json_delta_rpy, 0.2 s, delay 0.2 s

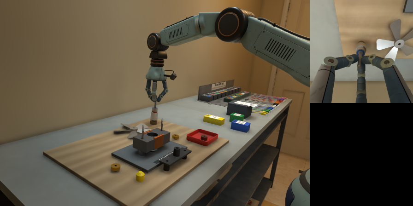R 651 -95 128, -1 -1 -100, 50 86 -1, 6, tips 0 -15 144, 7 4 142, -7 4 142. Base. Camera 44 697 353, 59 -77 -24, -78 -62 7

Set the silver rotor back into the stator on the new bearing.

{"arm": {"position": {"x": 0.3, "y": 0.8, "z": -1.9}, "grip": 0.16, "index": {"index_x": -1.2, "index_y": -0.3, "index_z": -0.6}, "middle": {"middle_x": 1.6, "middle_y": -0.5, "middle_z": -0.5}}}
